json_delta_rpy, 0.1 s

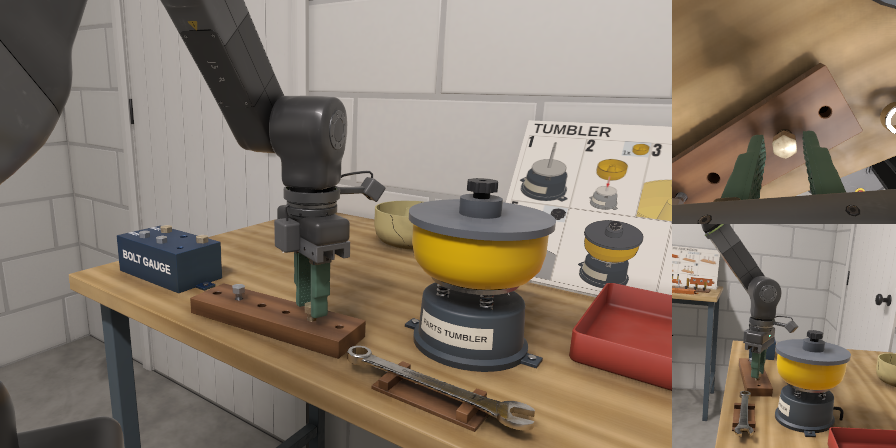R 317 -363 49, 0 0 -100, -99 -15 0, 31. Base. Camera -278 -151 318, 89 -37 -25, -38 -93 1

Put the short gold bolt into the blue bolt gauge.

{"arm": {"grip": 0.00}}
